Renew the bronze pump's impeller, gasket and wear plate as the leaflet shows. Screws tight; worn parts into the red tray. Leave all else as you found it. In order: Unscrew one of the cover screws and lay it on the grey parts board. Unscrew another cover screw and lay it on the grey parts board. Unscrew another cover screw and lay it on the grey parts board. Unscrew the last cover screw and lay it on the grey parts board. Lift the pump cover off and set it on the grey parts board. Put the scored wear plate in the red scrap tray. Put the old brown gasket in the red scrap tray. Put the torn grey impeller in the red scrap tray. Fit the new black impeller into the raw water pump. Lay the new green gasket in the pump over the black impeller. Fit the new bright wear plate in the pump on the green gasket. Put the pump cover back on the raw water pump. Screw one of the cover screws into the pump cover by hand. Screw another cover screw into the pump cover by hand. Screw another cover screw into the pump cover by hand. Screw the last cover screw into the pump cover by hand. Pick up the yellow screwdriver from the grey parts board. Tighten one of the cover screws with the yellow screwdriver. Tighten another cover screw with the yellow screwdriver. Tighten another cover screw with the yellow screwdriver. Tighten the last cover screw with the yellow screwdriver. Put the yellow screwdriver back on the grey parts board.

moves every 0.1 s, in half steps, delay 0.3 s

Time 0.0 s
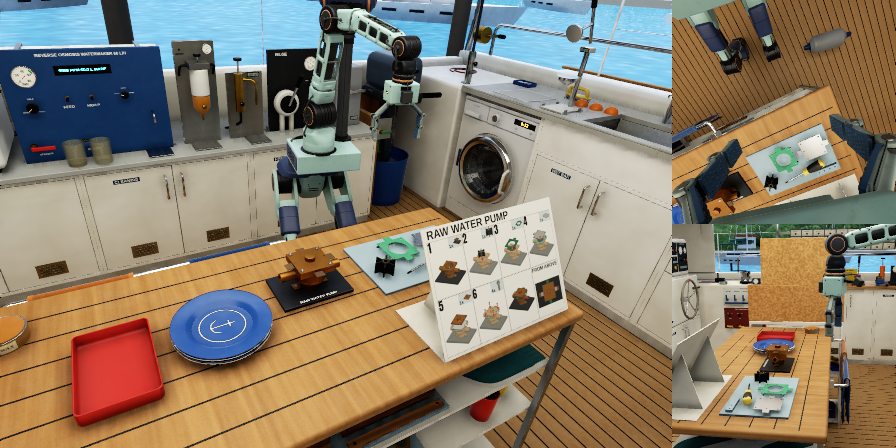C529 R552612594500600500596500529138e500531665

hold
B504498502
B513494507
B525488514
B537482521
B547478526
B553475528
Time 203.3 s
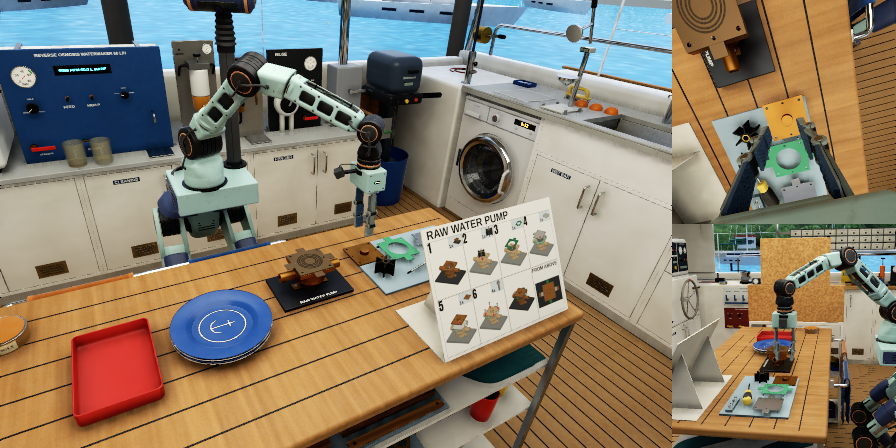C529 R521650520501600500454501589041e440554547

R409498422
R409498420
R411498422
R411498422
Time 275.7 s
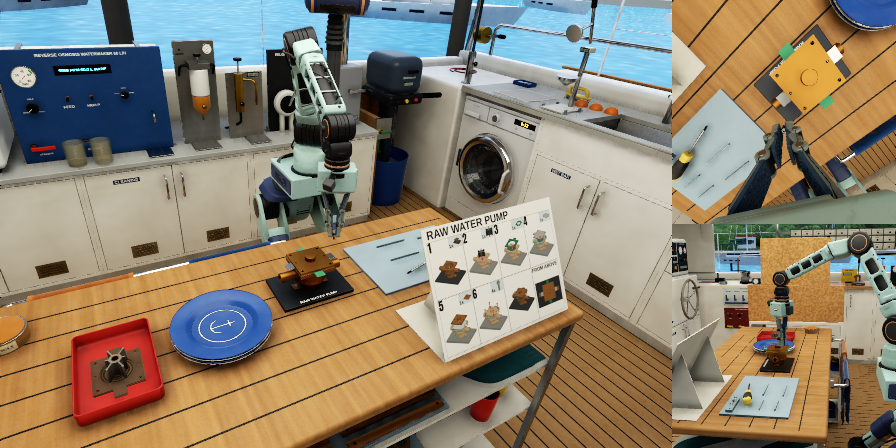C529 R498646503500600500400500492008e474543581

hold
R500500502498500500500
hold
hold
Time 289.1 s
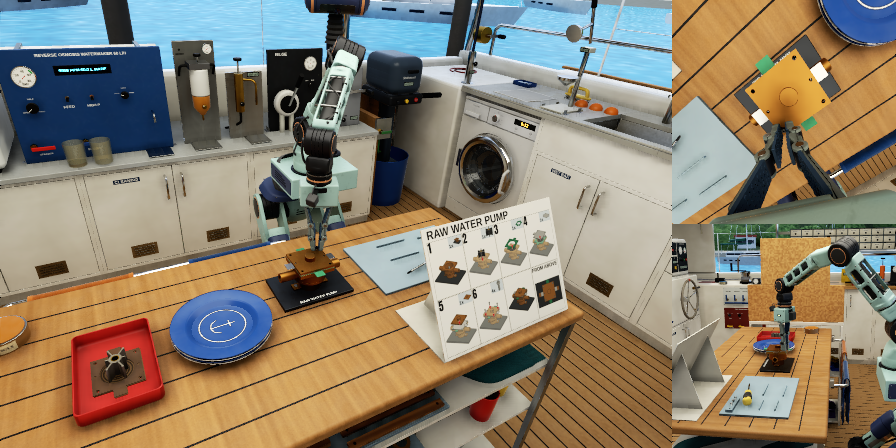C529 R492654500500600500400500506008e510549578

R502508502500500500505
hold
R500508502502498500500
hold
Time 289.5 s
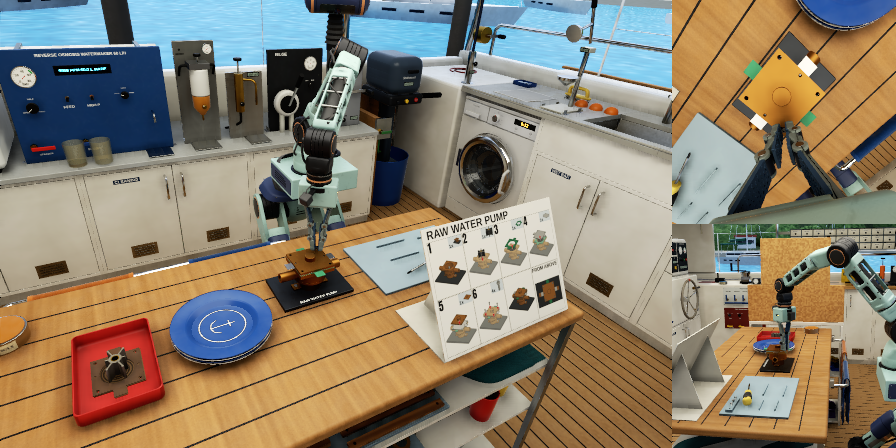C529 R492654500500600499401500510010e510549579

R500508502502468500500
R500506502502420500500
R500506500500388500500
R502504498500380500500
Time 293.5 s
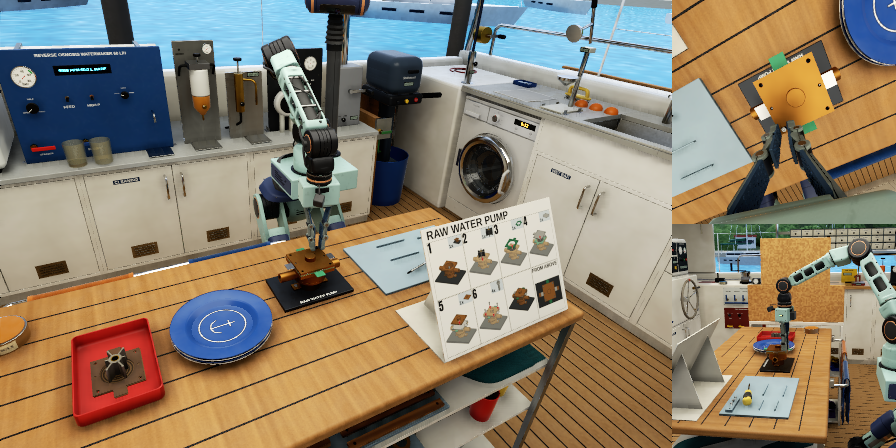C529 R492655500499600500404500471009e462550575

R502502498500532500500
R502504498500580500500
R502504500500612500500
R500504498500620500500
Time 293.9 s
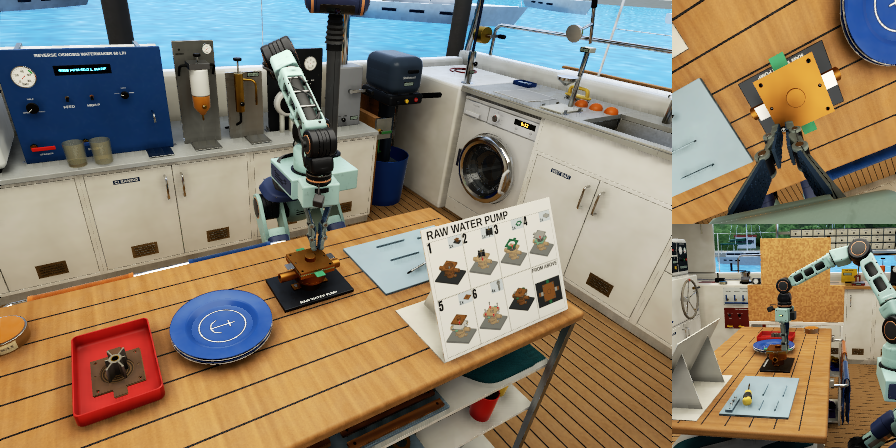C529 R492655500500600500404500473008e463549575

R500504500500620500500
R500504500500620500500
R500504500500622500500
R500504500500624498500
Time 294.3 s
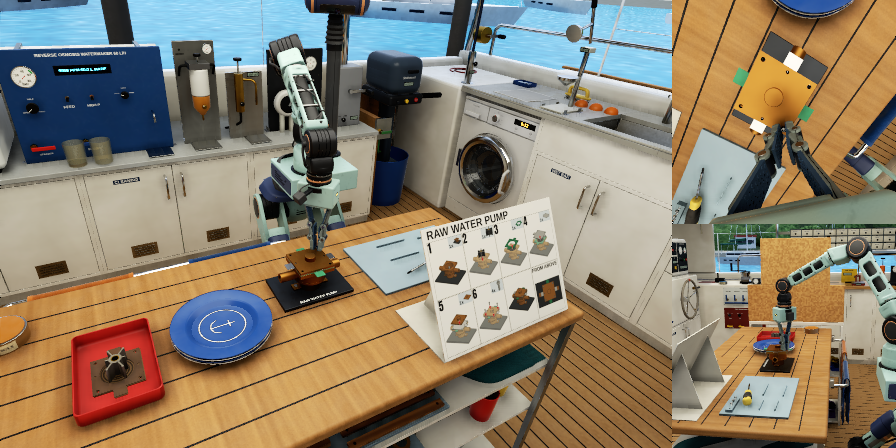C529 R492655500500600500414500550008e469547576

R500504500500622500500
R500504500502620500500
R500504500500620500500
R500504502500620500500
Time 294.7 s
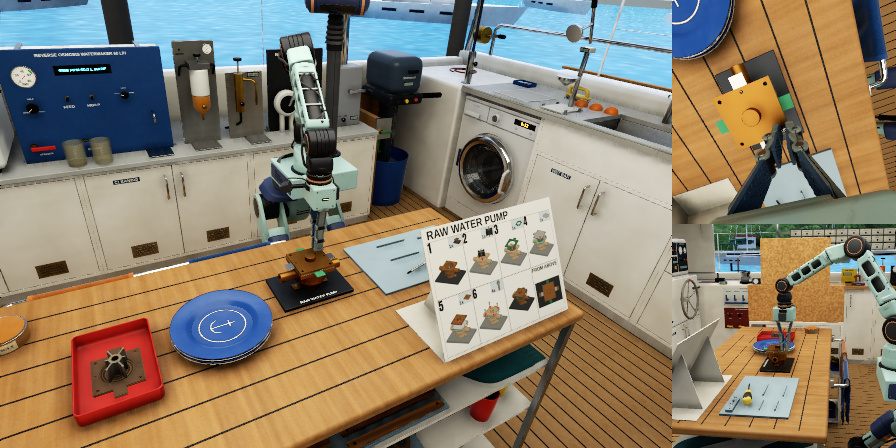C529 R492655500501600500484500599008e476545577

R500504502500622500500
R500506502500624500500
R500506502500622500500
R500506502502622498500
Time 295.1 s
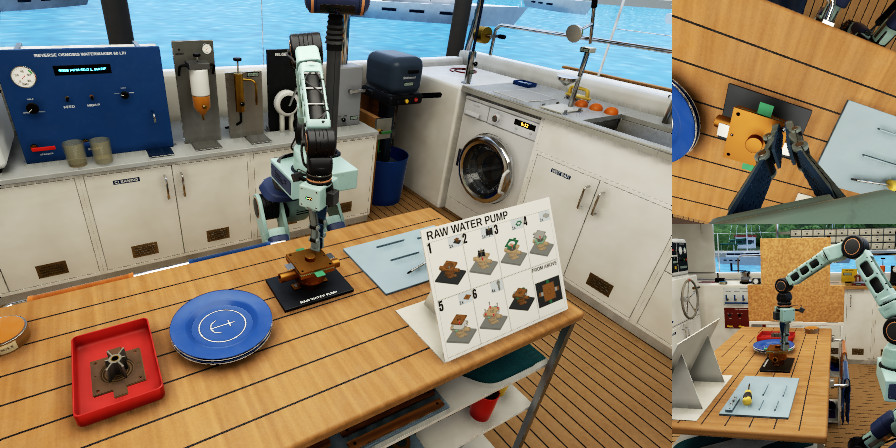C529 R492654500500600500567500575008e482544577

R500506502502622498500
R502506504500620500500
R502506504500622500500
R502506504502620498500
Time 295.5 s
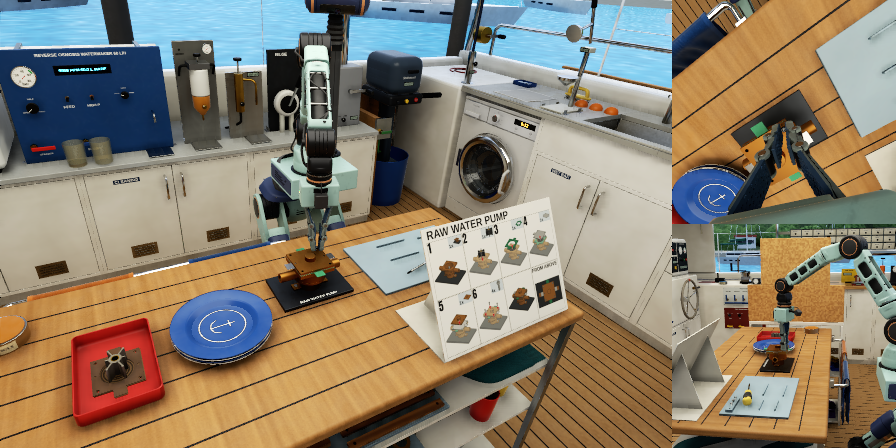C529 R492654500500600500600500495008e488544578

R502506502502620498500e520502499
R502506502500620498500
R504506502500620500500
R504506502502622500500
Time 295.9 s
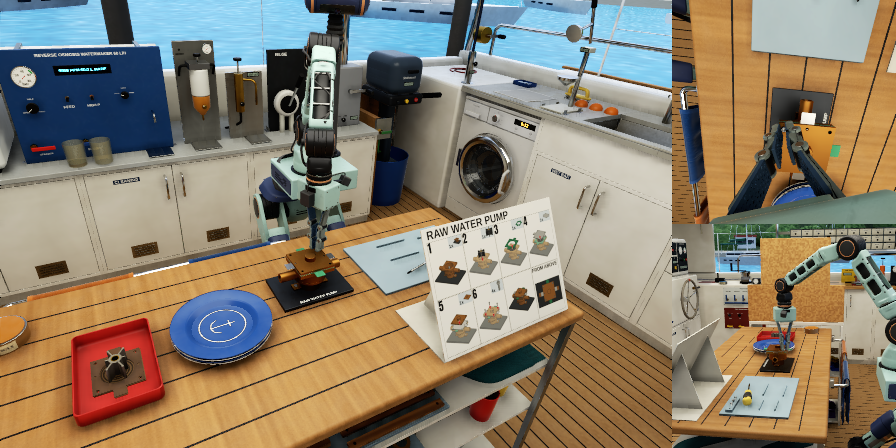C529 R491654500500600500559500419008e493545578

R504508502500620500500
R504508502500620500500
R504508502500622500500
R504508502500622500500
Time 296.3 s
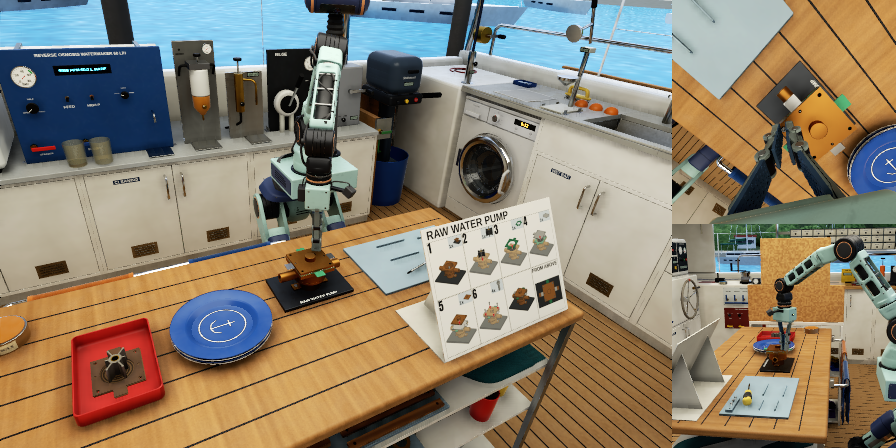C529 R491654500500600500475500403008e499545578

R504508500500622500500
R502508500500620500500
R502508500500590500500
R502508500500542500500
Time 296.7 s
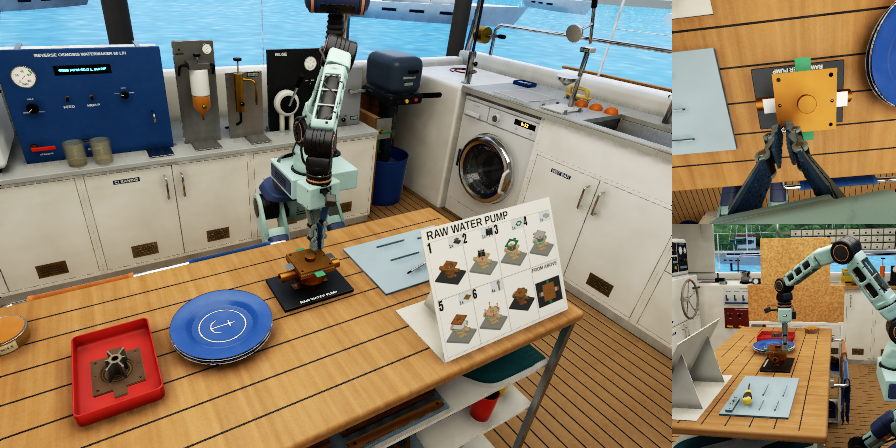C529 R492654500500600500409500459008e505547578

hold
hold
R502508500500502500510
R502508500500502500505
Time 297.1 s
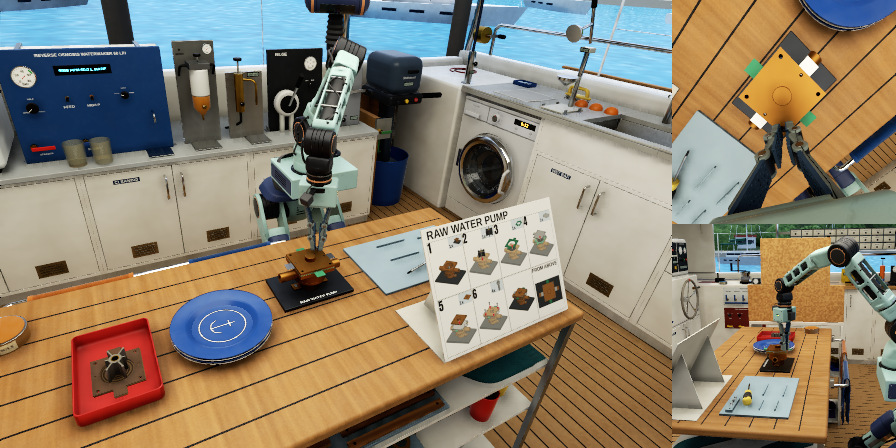C529 R492654500500600500400500509008e509548578

hold
hold
R500508500500490500500
R500508500502446500500
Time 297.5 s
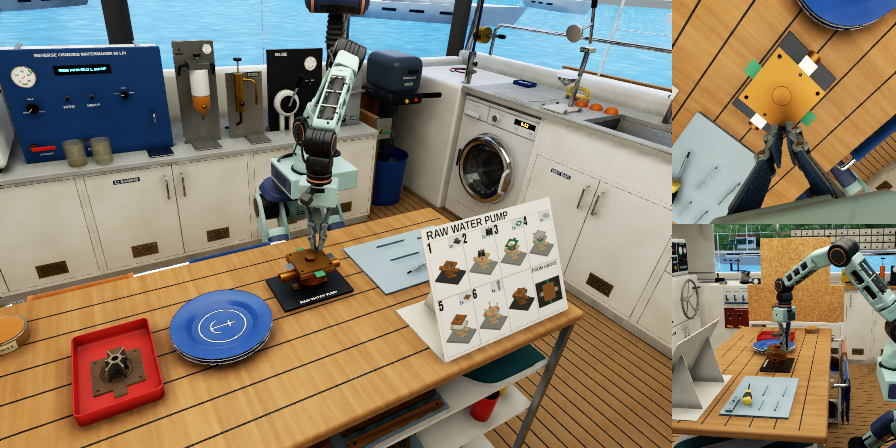C529 R492654500500600500400500509012e509548579

R500506500502404500500
R502506500500384500500
R502504500500380498500
R504504500500378498500
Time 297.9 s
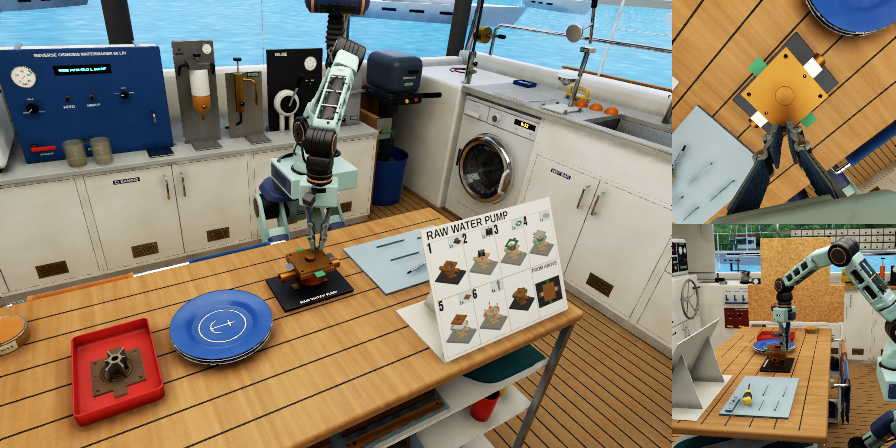C529 R492654500500600500401500483012e506547578

R502504498500378500500
R502504498500380500500
R502504498500384500500
R504504500500382500500
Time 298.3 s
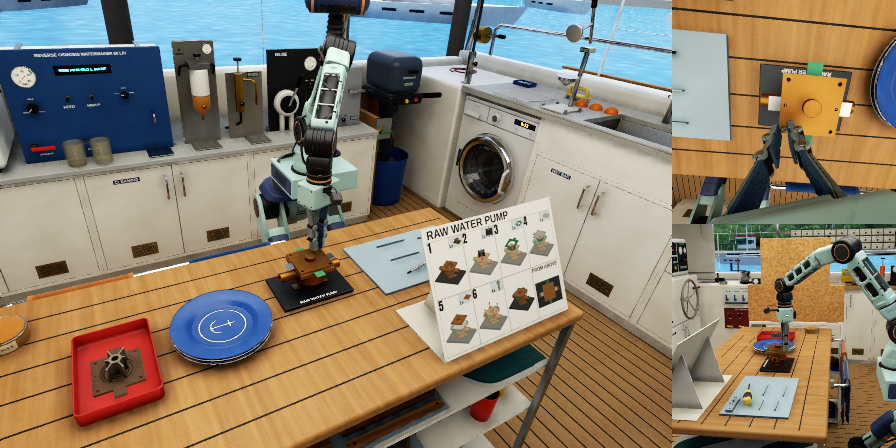C529 R491654500500600500451500413013e499545579

R502504502500382500500
R500504500502380500500
R498504500500382500500
R498504500500380500500
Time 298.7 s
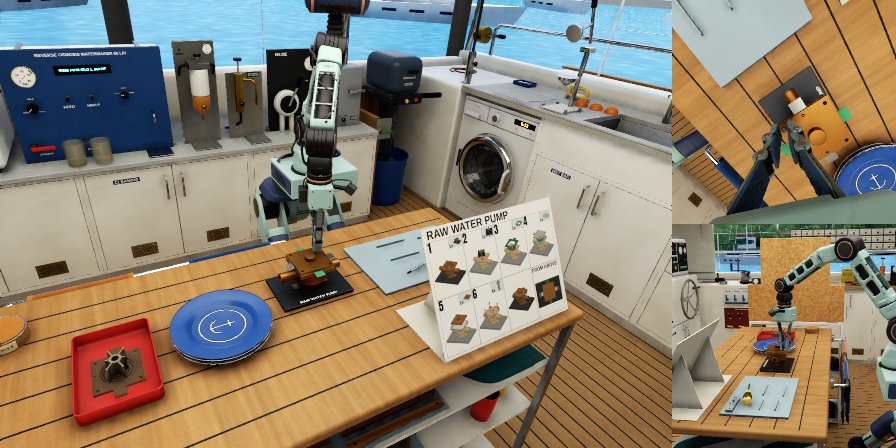C529 R492654500500600499537500407013e494544579

R498504498500380500500
R500504496500380500500
R500504496500380500500
R500504498500382500500
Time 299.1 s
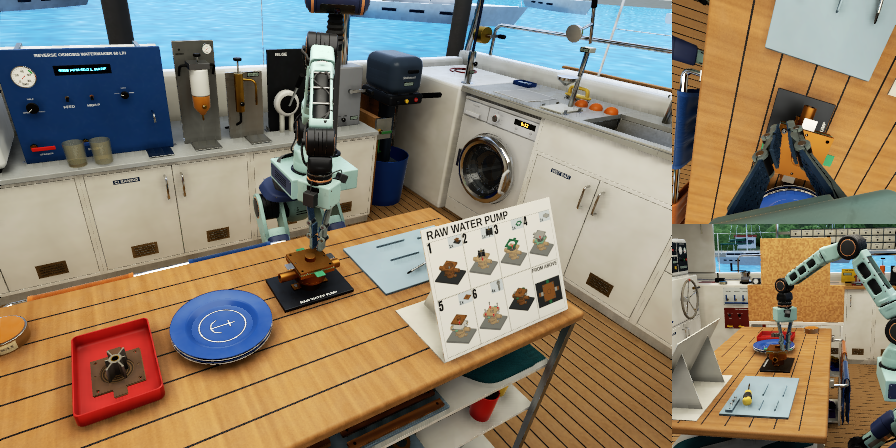C529 R492654500500600500595500470013e488544578

R500504498500382500500
R500504498500380500500
R502504500500380500500
R502502500500382500500
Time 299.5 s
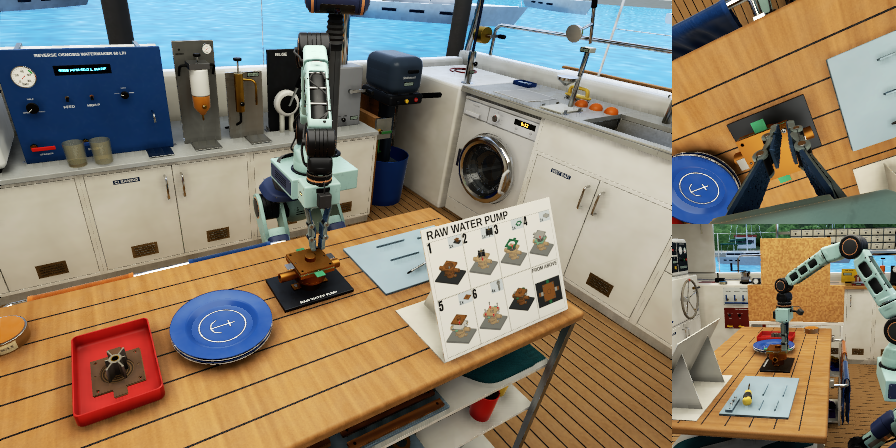C529 R492654500500600500584500555013e483544577

R502502500500380500500
R500502500500382500500
R500502500500382500500
R500502500500382500500
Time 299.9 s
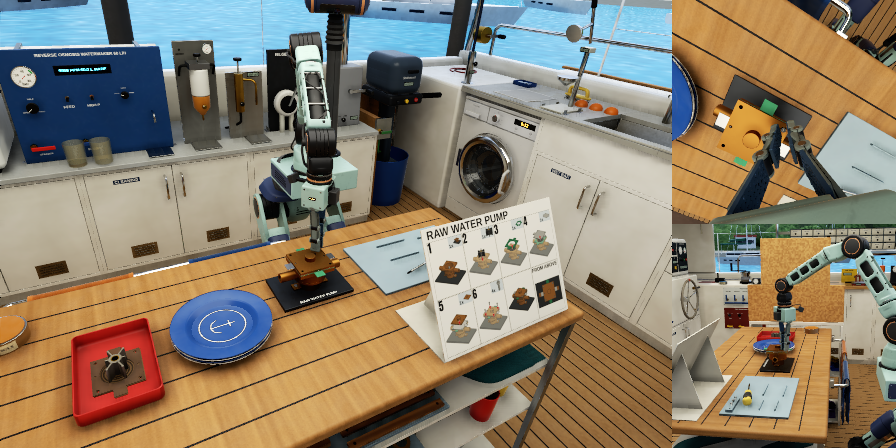C529 R492654500500600500510500600013e477545577

R498502500500382500500
R498504500500382500500
R500506498500380500500
R500508498500380500500e461516490
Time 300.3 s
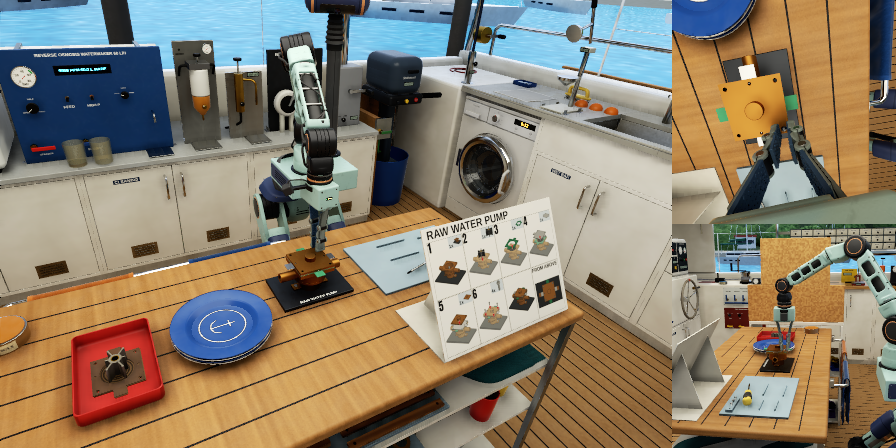C529 R492654500500600500429500571013e471546576

R500510498500392500500e447522489
R498510498500436500500e459518491
Re482510495
R502510498500496498500
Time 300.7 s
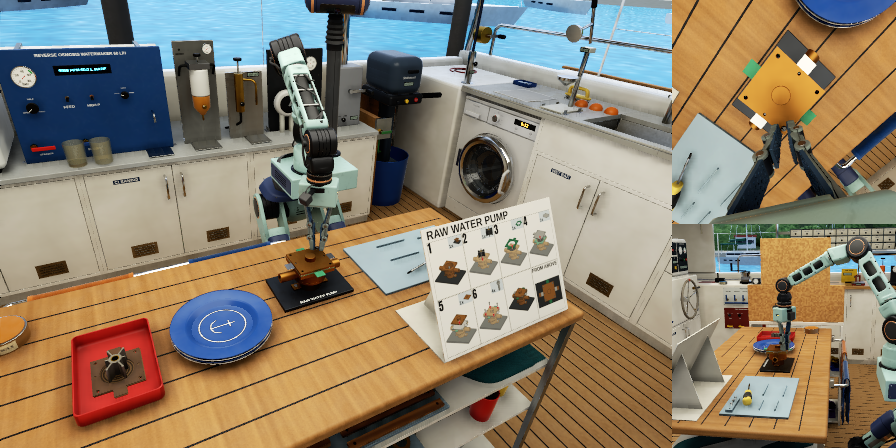C529 R492654500500600500401500490013e463549575

hold
hold
R502510498500502500494
R502510498500502500494
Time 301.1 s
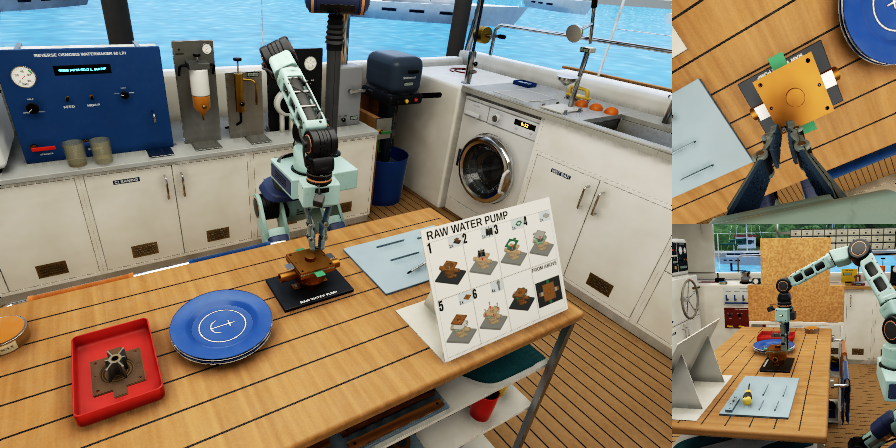C529 R492655500500600500404500471013e461550574

R502510498500502498494
hold
hold
hold
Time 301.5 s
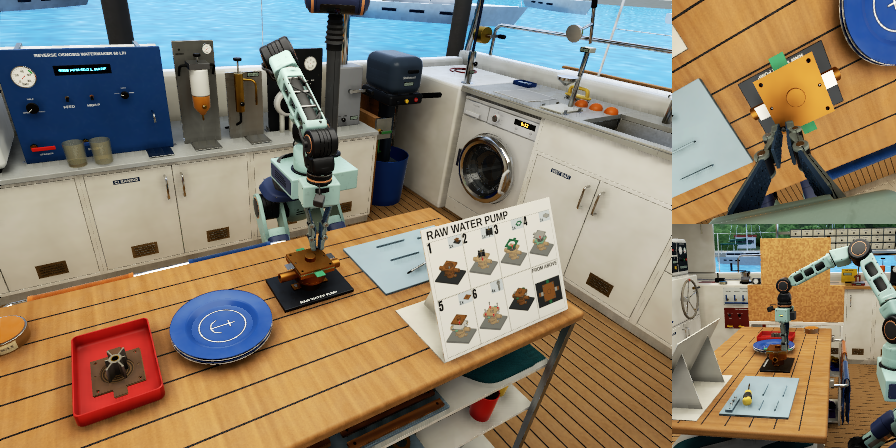C529 R492655500499600500404499471008e461550574

R502508498500512500500
R502510498500554500500
R502510498500598500500
R500510498500618498500
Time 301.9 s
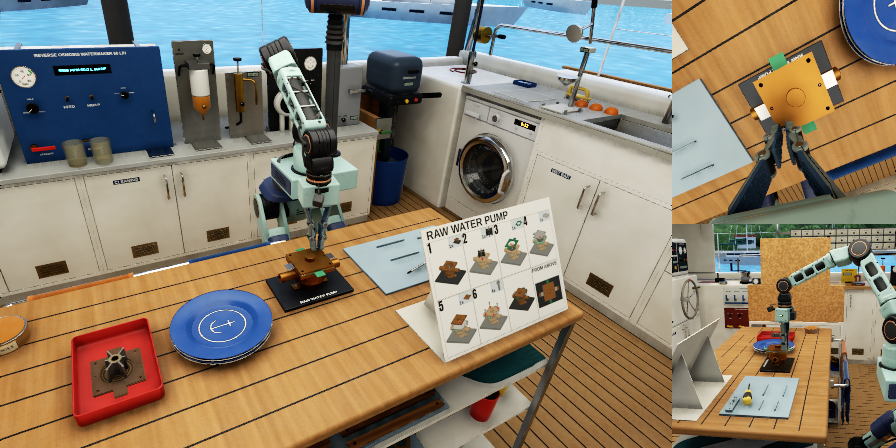C529 R492655500500600500403500474008e461550574

R500510498500622498500
R500510500500620500500
R500510500502622500500
R500510500502622500500
